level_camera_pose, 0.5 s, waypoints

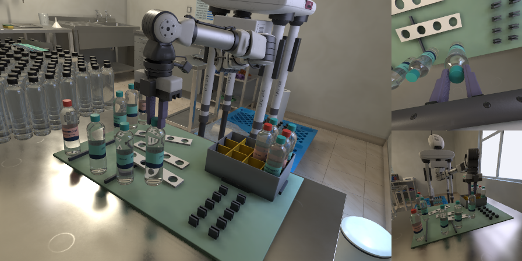R -72 269 595, -1 100 0, 83 0 -55, 25. Base. Camera 513, 5 43 90, 99 -11 0
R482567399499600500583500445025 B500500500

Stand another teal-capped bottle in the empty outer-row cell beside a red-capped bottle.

R524551411500600500583500445000
